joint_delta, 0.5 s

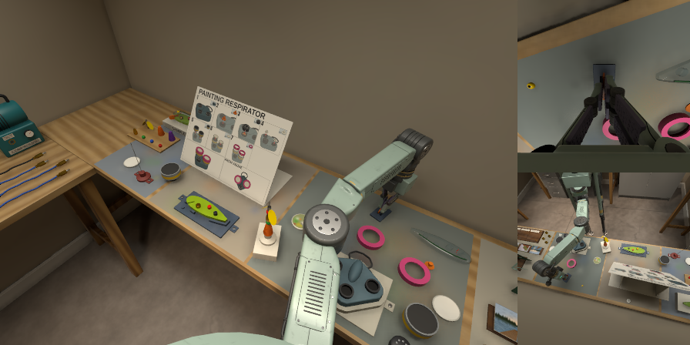R joints -14 100 86 46 86 100 -3, 897 -109 883, 0 0 -100, -48 -88 0, 2. Torso joints 584. Base. Camera 194 53 1568, 68 27 -68, 38 -93 1

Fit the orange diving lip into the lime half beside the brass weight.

R407552468570469553536498 B500500500
